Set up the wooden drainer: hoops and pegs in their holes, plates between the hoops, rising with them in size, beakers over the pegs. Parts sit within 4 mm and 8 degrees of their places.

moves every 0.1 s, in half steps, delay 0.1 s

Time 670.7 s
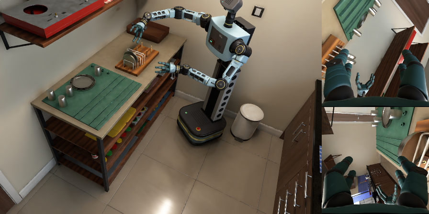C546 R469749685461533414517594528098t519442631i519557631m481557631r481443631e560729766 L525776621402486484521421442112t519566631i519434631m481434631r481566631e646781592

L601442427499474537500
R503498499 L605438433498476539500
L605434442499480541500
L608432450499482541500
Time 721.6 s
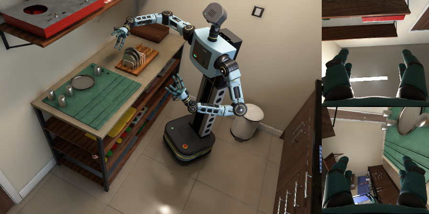C546 R431744642462528412508596526112t519434631i519566631m481566631r481434631e527723716 L534744536431434529463498407112t519566631i519434631m481434631r481566631e651773520

B562519508
B562519508
B562520508
B561519508
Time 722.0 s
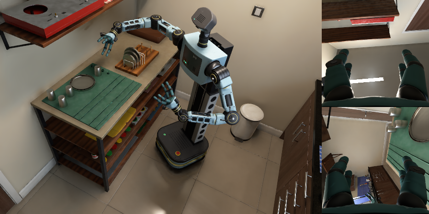C546 R413745620464528411508596527112t519434631i519566631m481566631r481434631e505723693 L519744516430434528465498406112t519566631i519434631m481434631r481566631e634773500

B559519508
B557518508
B554517507
B551516507
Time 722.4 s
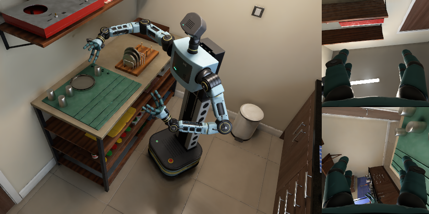C546 R393745593467528410507596527112t519434631i519566631m481566631r481434631e485723671 L502744492429434526467498406112t519566631i519434631m481434631r481566631e619773481

L504498502 B547515507
B543513506
B537511505
B532510504
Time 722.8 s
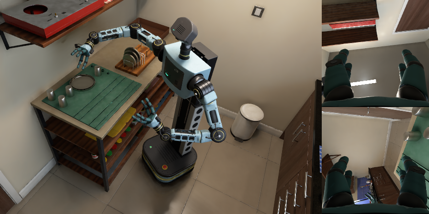C546 R380745575468528409507596527112t519434631i519566631m481566631r481434631e471723655 L491744477429434525469498405112t519566631i519434631m481434631r481566631e608773467

B526508503
B520506503
B514504502
B508503501
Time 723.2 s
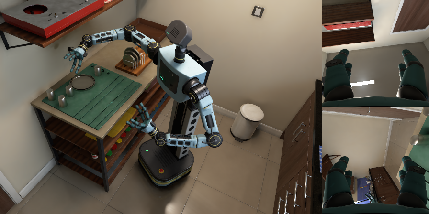C546 R375745568469528409507596527112t519434631i519566631m481566631r481434631e464723646 L486744470429434524469498405112t519566631i519434631m481434631r481566631e602773460

hold
hold
hold
hold
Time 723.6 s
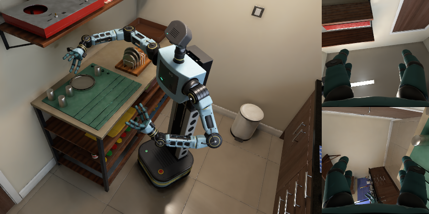C546 R375744568469528409506596527112t519434631i519566631m481566631r481434631e463723646 L486743470429434524469498405112t519566631i519434631m481434631r481566631e602773459

hold
hold
hold
hold
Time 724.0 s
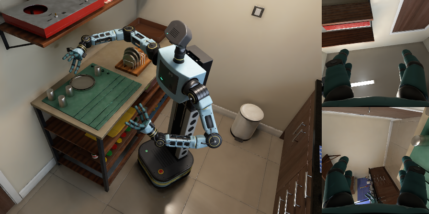C546 R375745567469528409507596527112t519434631i519566631m481566631r481434631e463723646 L486744470429434524469498405112t519566631i519434631m481434631r481566631e602773459

R504510514511500497500
R504524525523500493500
R502536540535502488500
R502544548543502486500
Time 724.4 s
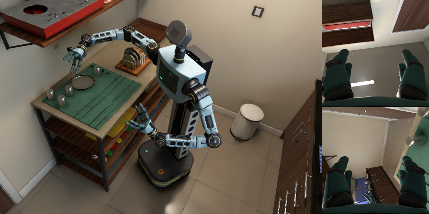C546 R375748571470538412510593536112t519434631i519566631m481566631r481434631e463723646 L486744470429434524469498405112t519566631i519434631m481434631r481566631e602773459

R501548554547504483500
R503550555550504483500
R503550555550502483500
R501550554550502483500
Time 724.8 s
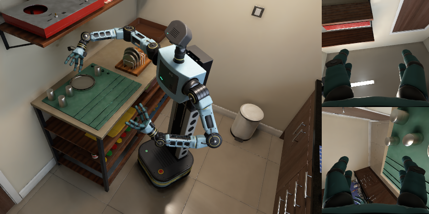C546 R375757580474562426519578559112t519434631i519566631m481566631r481434631e462723645 L486744470429434524469498405112t519566631i519434631m481434631r481566631e602773459

R502550552548502482500
R502550552547504483500
R502550552549502484500
R502550552549502484500
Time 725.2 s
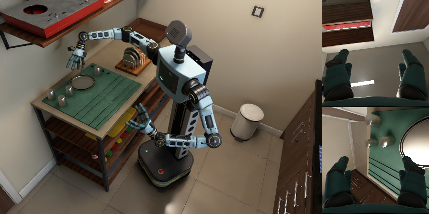C546 R375766589481582446527558577112t519434631i519566631m481566631r481434631e459723642 L486744470429434524469498405112t519566631i519434631m481434631r481566631e602773459

R502550552550502483500
R503550550550502483500
R503552550550502483500
R503552550549502484500
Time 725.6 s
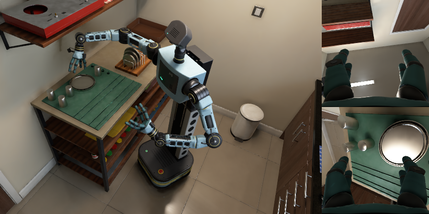C546 R376775599489595471533531589112t519434631i519566631m481566631r481434631e455724637 L486744470429434524469498405112t519566631i519434631m481434631r481566631e602773459

R503552550547502483500
R503556546544502484500
R503562534535500488500
R504570521523500493500
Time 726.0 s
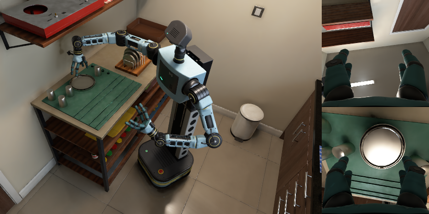C546 R376785607499600495536506593112t519434631i519566631m481566631r481434631e451726630 L486744470429434524469498405112t519566631i519434631m481434631r481566631e602773459

R503564511
R504554505505500499500
R503532502
hold
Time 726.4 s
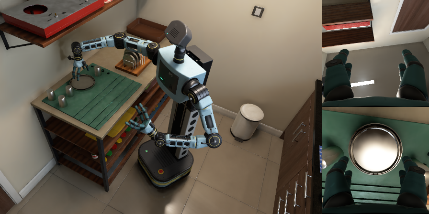C546 R376795609501600500536500593112t519434631i519566631m481566631r481434631e449728628 L486744470429434524469498405112t519566631i519434631m481434631r481566631e602773459

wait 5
R503498499
hold
hold
R502528501
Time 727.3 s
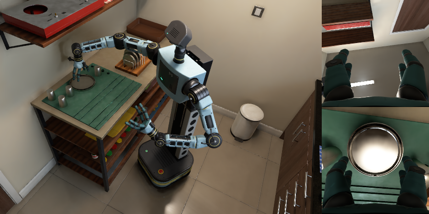C546 R376796608500600500536500593112t519434631i519566631m481566631r481434631e449729628 L486744470429434524469498405112t519566631i519434631m481434631r481566631e602773459

R502558501
R502580501
R502580501501500503500
R502564501
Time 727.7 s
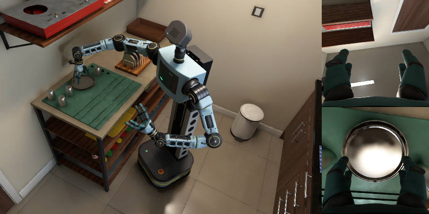C546 R376807609501600500536500593112t519434631i519566631m481566631r481434631e448733625 L486744470429434524469498405112t519566631i519434631m481434631r481566631e602773459

R503544502
R504524500
hold
hold
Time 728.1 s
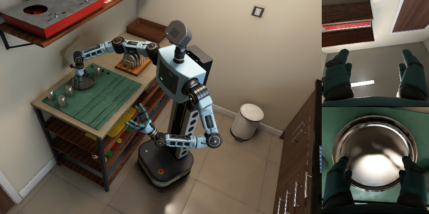C546 R376813609500600500536500593112t519434631i519566631m481566631r481434631e448735624 L486744470429434524469498405112t519566631i519434631m481434631r481566631e602773459

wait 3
R503500499
hold
R503502499
R503502499
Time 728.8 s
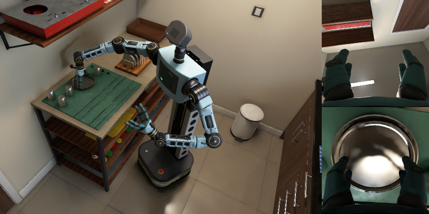C546 R376813609499600500536500593112t519434631i519566631m481566631r481434631e448735623 L486744470429434524469498405112t519566631i519434631m481434631r481566631e602773459

R503502499
R502502501
R502502501
R503504499
R502498501t499500500
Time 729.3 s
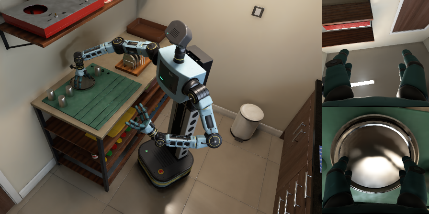C546 R376813609499600500536500593112t519434631i519566631m481566631r481434631e448735623 L486744470429434524469498405112t519566631i519434631m481434631r481566631e602773459

hold
R502498501
hold
Rr500501500
hold
R503500499
R503502499
R503506499
R503506499m500499500
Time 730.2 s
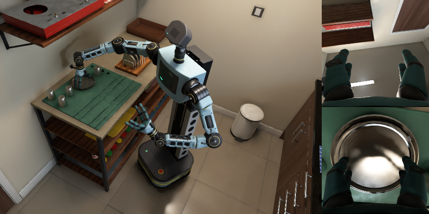C546 R376813609499600500536500593112t518434631i519566631m481566631r481434631e448735623 L486744470429434524469498405112t519566631i519434631m481434631r481566631e602773459

R503506499m500499501
Rt501501500
Rt501501501
Ri500499501m500498501r500501501
hold
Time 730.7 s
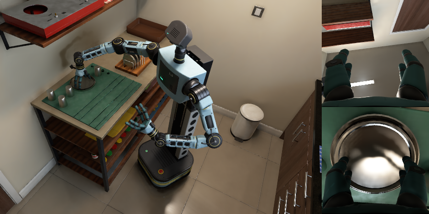C546 R376813609499600500536500593112t519434631i519567631m481567631r481434631e448736623 L486744469429434524469498405112t519566631i519434631m481434631r481566631e602773459

Rt500492496i500508496m500507497r500493497
Rt500481490i500513494m500513494r500487494
Rt500480487i500513493m500513493r500487493
Rt500484489i500512493m500512493r500488493
Rt500487491i500510494m500511494r500491494
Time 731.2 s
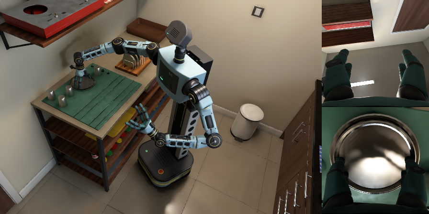C546 R376814609500600501536499593112t519425627i519571629m481571630r481425627e448736623 L486744470429434524469498405112t519566631i519434631m481434631r481566631e602773459

Rt500483488m500512493
Rt501481487m500511494
hold
Rt501497498i500509494m500506496r500499499
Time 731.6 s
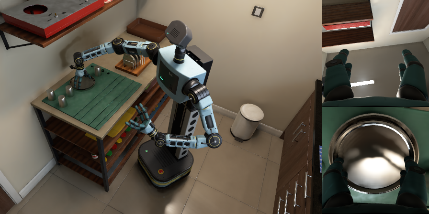C546 R376814609500600502536498593112t518424627i519569630m481569631r481423626e448736622 L486744470429434524469498405112t519566631i519434631m481434631r481566631e602773459

Rt501496497i500512493m500505497r500499499
Rt501495496i500512493r500498499
Ri500512493m500505496
Ri500512493m500506496r500498499
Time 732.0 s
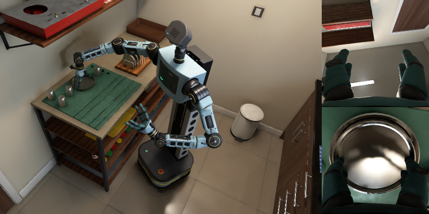C546 R376814608500600501536499593112t519425627i519571628m481571630r481425627e448736622 L486744469429434524469498405112t519566631i519434631m481434631r481566631e602773459

Ri500512493m500508495r500497499
hold
R502500501
R502496501
R503490502
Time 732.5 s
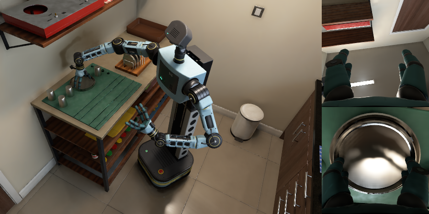C546 R376814608499600500536500593112t519426627i519572628m481572628r481426628e448736623 L486744469429434524469498405112t519566631i519434631m481434631r481566631e602773459

R503482502
R503472499
R503464499
R503460499
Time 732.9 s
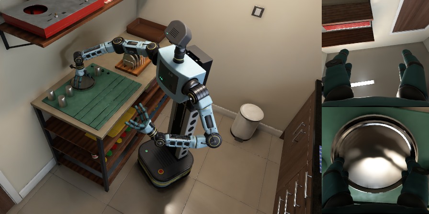C546 R376812609499600500536500593112t519426627i519572628m481572628r481426628e448734624 L486744470429434524469498405112t519566631i519434631m481434631r481566631e602773459

R503460499
R503466499
R503472499
hold
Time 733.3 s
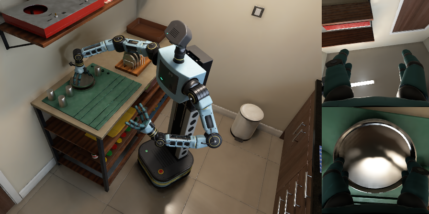C546 R376805609499600500536500593112t519426627i519572628m481572628r481426628e449732626 L486744470429434524469498405112t519566631i519434631m481434631r481566631e602773459

hold
R503494499
hold
hold
R527494474
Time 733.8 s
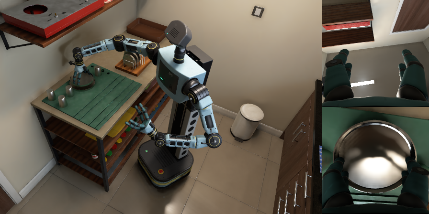C546 R376805609499600500536500593112t519426627i519572628m481572628r481426628e449732626 L486744470429434524469498405112t519566631i519434631m481434631r481566631e602773459

R551494449500502500500
R578492423500504500500
R591492407498506499500
R599492398498506499500
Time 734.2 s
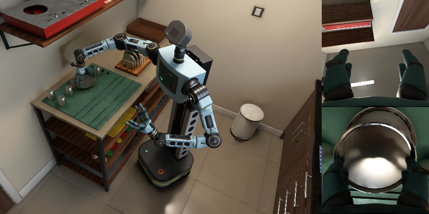C546 R383804600499600501537500593112t519426627i519572628m481572628r481426628e452730632 L486744470429434524469498405112t519566631i519434631m481434631r481566631e602773459

R603494396499508497500
R604494394
R604492394499506497500
R604492394498506499500
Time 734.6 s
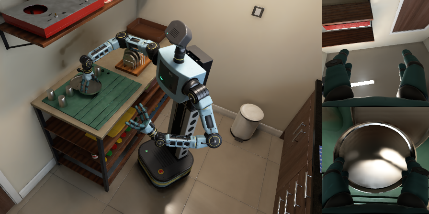C546 R401803581500600501541500591112t519426627i519572628m481572628r481426628e453730634 L486744470429434524469498405112t519566631i519434631m481434631r481566631e602773459

R603492396498508499500
R603494396e482506471
R598496400499506497500e479508465
R580512419e480512463
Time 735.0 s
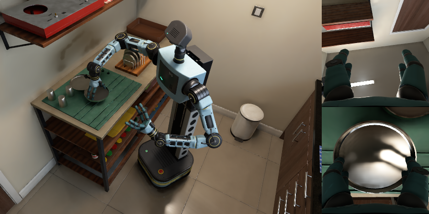C546 R415802565499600500544500590112t519426627i519572628m481572628r481426628e451731630 L486744470429434524469498405112t519566631i519434631m481434631r481566631e602773459

R558530444499504497500e484518465
R533544468e491520476
R517546487e494516483
R507538495
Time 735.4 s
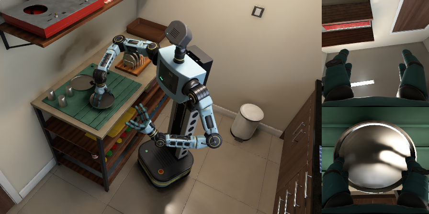C546 R424808556501600500546500589112t519426627i519572628m481572628r481426628e449734625 L486744469429434524469498405112t519566631i519434631m481434631r481566631e602773459

R503526499499500502500
R502514501
hold
hold
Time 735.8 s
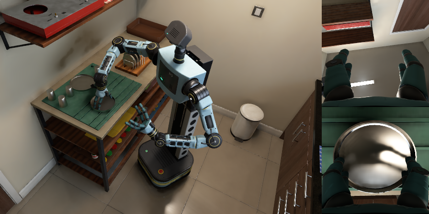C546 R424812556500600500546500589112t519426627i519572628m481572628r481426628e449735625 L486744470429434524469498405112t519566631i519434631m481434631r481566631e602773459

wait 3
R502498501
hold
hold
Rt500520504i500481503m500482503r500520503
hold
R502500501t500519503i500481503m500482502
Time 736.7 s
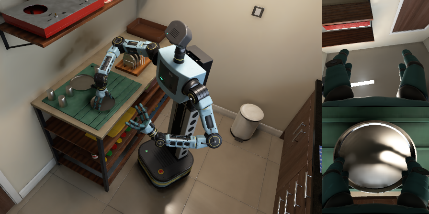C546 R424812556500600500546500589106t519440630i519562630m481562630r481438630e449735625 L486744470429434524469498405112t519566631i519434631m481434631r481566631e602773459

R502502501t500514501i500485501m500486501r500514501
Rt500513500i500486500m500487500r500513500
Rt500513500i500486500m500486500r500513500
Rt500513500i500486500m500487500r500512500
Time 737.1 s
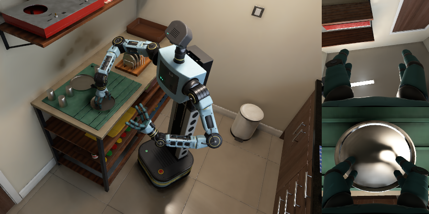C546 R424812556500600500546500589078t519453631i519548630m481550631r481451631e449735625 L486744469429434524469498405112t519566631i519434631m481434631r481566631e602773459

Rt500513500i500486500m500486500r500513500
Rt500513500i500487500m500487500r500513500
Rt500512500i500487500m500487500r500512500
Rt500512500i500488500m500488500r500512500
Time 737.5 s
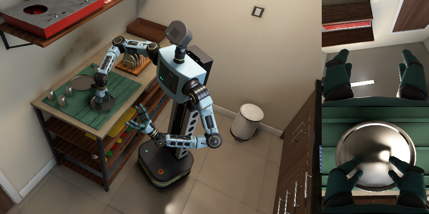C546 R424811555500600500546500589049t519468631i519534630m481536631r481465631e449735625 L486744469429434524469498405112t519566631i519434631m481434631r481566631e602773459

Rt500512500i500489500m500488500r500512500
Rt500511500i500489500m500489500r500512500
Ri500489500m500489500r500512500
Rt500504500i500491500m500489500r500511500
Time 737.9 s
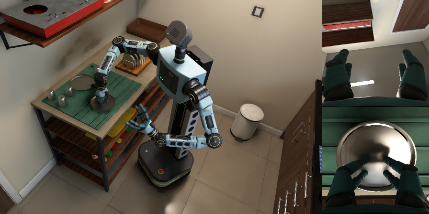C546 R424811555500600499546501589023t519482631i519521631m481524631r481477631e449735625 L486744469429434524469498405112t519566631i519434631m481434631r481566631e602773459

Rt500504500i500496500m500496500r500505500
Ri500497500m500496500r500505500
Rt500501500i500499500m500499500r500501500
Rt500508497i500487495m500487495r500514495
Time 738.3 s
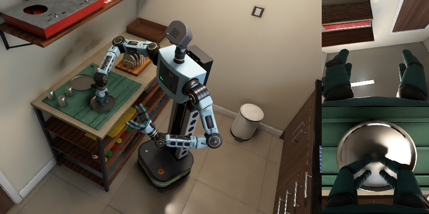C546 R424811555500600499546501589013t519486631i519515631m481517631r481483631e449735625 L486744469429434524469498405112t519566631i519434631m481434631r481566631e602773459

Rt500515493i500476489m500476489r500525488
Rt500518491i500473485m500473486r500528485
Rt500494503i500508504m500507504r500493504
R503496502
